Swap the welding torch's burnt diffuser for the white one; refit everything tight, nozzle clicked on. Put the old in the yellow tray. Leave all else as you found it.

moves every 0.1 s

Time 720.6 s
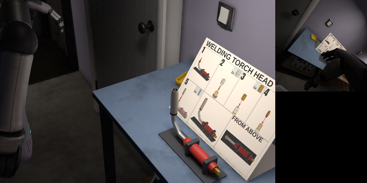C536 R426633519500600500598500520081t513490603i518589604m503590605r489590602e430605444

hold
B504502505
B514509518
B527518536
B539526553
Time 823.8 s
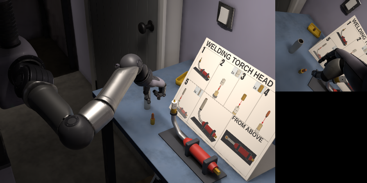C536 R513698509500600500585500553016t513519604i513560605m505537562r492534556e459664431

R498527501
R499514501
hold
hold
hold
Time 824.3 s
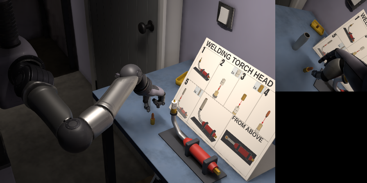C536 R513705509500600500585500553016t513519604i513560605m505537562r492534556e459666430

hold
R499508501
R499517501500499500500
R499525501
R499528500
R500527500
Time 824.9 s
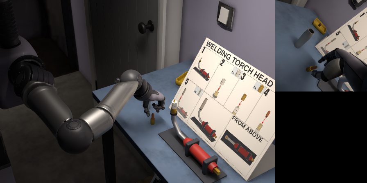C536 R513711509500600500584500554016t513519604i513560605m505537562r492534556e458666430

R499524500
R499516501
R499509501
hold
hold
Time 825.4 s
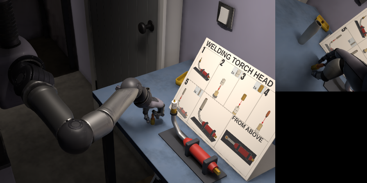C536 R513718509500600500584500554016t513519604i513560605m505537562r492534556e459667430

hold
hold
Rt500505500i500495500
hold
Ri500495500
Rt500504500i500495500
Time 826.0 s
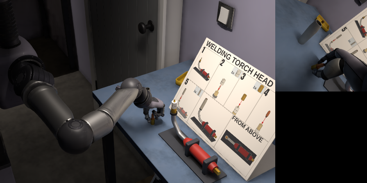C536 R513718509500600500584500554009t513524604i513555605m506537562r492534556e459667430

Rt500504500i500495500
Ri500495500
Rt500504500i501494500
Rt500501500i500498500
Rt500506498i501494497r500500499
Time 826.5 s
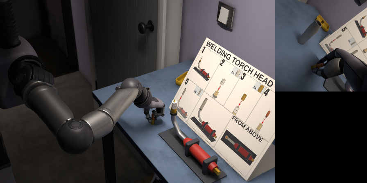C536 R513718509500600500584500554005t513526605i513550606m505537562r492534556e459667430

Rt501511496i502489495m500500497r500500497
Rt501514495i502486494
hold
R499498501m500500497r500500498
R500496501r500500498
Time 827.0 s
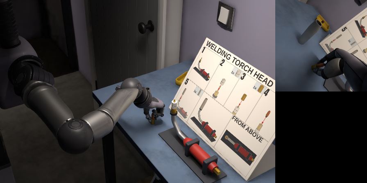C536 R513718509500600500584500554003t513528604i513549605m506537558r492534552e459667430

R500488501m500500497r500500498
R500477501
R499462501m500500498r500500498
R498446501
R495434504500498500500m500500498r500500498
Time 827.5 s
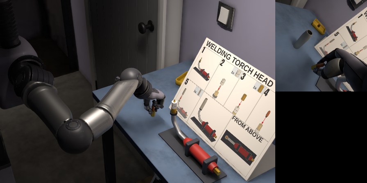C536 R513706509500600500584500554003t513528604i513549605m506537555r492534550e458666430

R490428508500493500500
R484428513500486500500
R477431517500480500500t502513496m500501498r500501499
R475440519500478500500
R477452517500480500500
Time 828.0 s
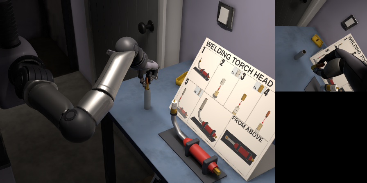C536 R506680514500600500572500569003t513528604i513549605m506538553r492535548e461658432

R483467513500485500500
R490481508i502488496r499501499
R495491504
hold
hold
hold
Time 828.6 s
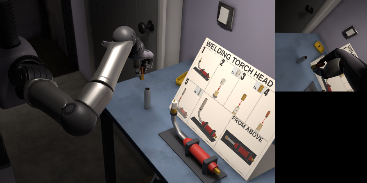C536 R503674517500600500564500576003t513528604i513550605m506538553r491536547e462654433

B501496500
B505486500
B510471500
B515456500
B518447500
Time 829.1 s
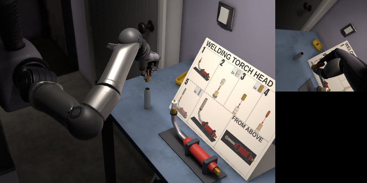C536 R510673510501600500564500576003t513528604i513550605m506538553r491536547e470654426

B519445500
B517450500
B514459500
B509473500
B504488500
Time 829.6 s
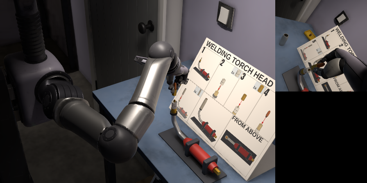C536 R530674493500600501565500576003t513528604i513550605m506538553r491536547e488654410

hold
hold
hold
hold
hold
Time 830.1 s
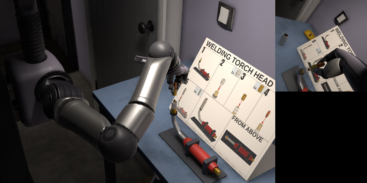C536 R529674493500600500564500576003t513528604i513550605m506538553r491536547e488654409

hold
hold
R498505501501496499500
R498511501502493499500
R498511500502493499500
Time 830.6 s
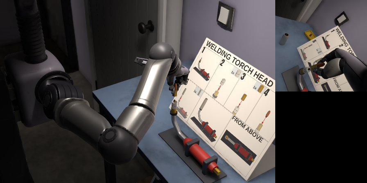C536 R529674493501600501563499577003t513528604i513550605m506538553r491536547e488655409

hold
R499502501
R499500501500499500500
hold
hold
hold
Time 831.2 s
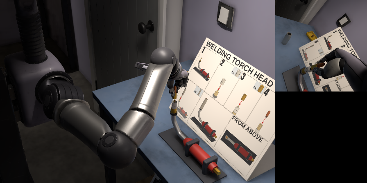C536 R529677493501600502559498581003t513528604i513550605m506538553r491536547e487657408

R500500501
R500501501
R500503501
R500504501
R500505501
R499505501
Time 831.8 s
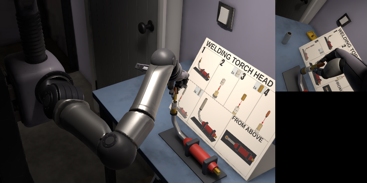C536 R530678493501600502559498581003t513528604i513550605m506538553r491536547e487658408

R499505501
R499505501
hold
hold
hold
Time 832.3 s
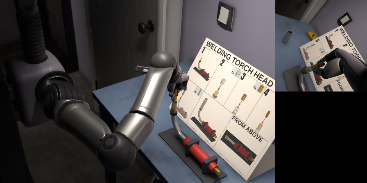C536 R530680493501600502559498581003t513528604i513550605m506538553r491536547e487659408

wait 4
R498499501
hold
hold
hold
R499499501500508501500
R499500501500518501500
R498500500499538501500
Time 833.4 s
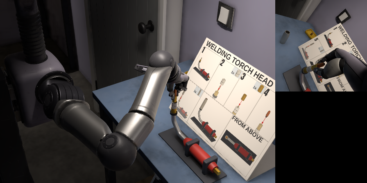C536 R529680493500600502567498575003t513528604i513550605m506538553r491536547e487658408

R498500500499556502500
R498500501499570501500e517460522
R498500501500576501500
R498499501499579500500
R498499501499580499500
